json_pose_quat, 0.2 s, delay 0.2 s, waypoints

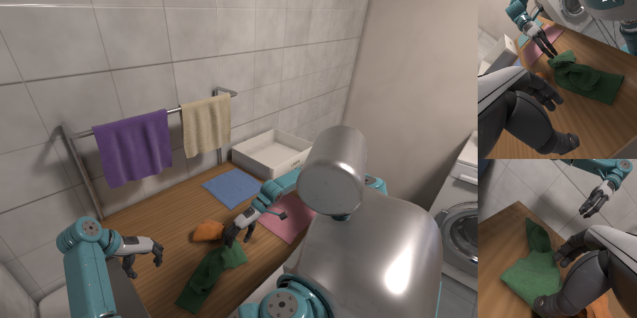R 423 24 60, 9 33 -94, 24 91 34, 60, tips 15 10 124, 21 84 125, 4 84 125. L 517 318 143, 0 1 -100, 18 98 0, 50, tips 15 -14 124, 21 -79 126, 4 -79 125. Base. Camera 30 456 762, 57 -64 -51, -75 -66 -1
{"right": {"position": [0.423, 0.024, 0.060], "rotation": [0.022, 0.126, 0.977, 0.172], "gripper": 0.060, "thumb": [0.015, 0.010, 0.124], "index": [0.021, 0.084, 0.125], "middle": [0.004, 0.084, 0.125]}, "left": {"position": [0.517, 0.318, 0.143], "rotation": [0.002, -0.090, -0.996, -0.003], "gripper": 0.050, "thumb": [0.015, -0.014, 0.124], "index": [0.021, -0.079, 0.126], "middle": [0.004, -0.079, 0.125]}, "base": [0.000, 0.000, 0.000]}

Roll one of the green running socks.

{"right": {"position": [0.423, 0.026, 0.030], "rotation": [0.029, 0.155, 0.969, 0.189], "thumb": [0.015, 0.009, 0.124]}, "left": {"gripper": 0.051, "index": [0.021, -0.080, 0.125]}}
